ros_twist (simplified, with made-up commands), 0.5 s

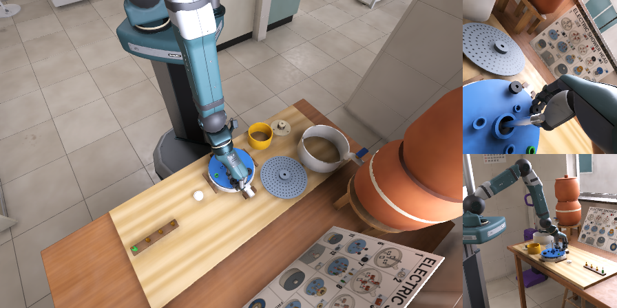R 433 370 71, 10 -7 -99, 60 80 0, 17, tips 16 28 124, 24 60 125, 7 59 124. Base. Camera 732 419 748, -51 -10 -86, -23 97 2

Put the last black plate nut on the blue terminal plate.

twist: {linear: {x: 0.000, y: -0.004, z: 0.000}, angular: {x: 0.50, y: 0.41, z: -0.89}}
gripper: {position: 0.002}
thumb: {thumb_x: 0.000, thumb_y: 0.000, thumb_z: 0.000}
index: {index_x: 0.000, index_y: 0.000, index_z: 0.000}
middle: {middle_x: 0.000, middle_y: 0.000, middle_z: 0.000}
cmd_vel: {linear: {x: 0.000, y: 0.000}, angular: {z: 0.000}}
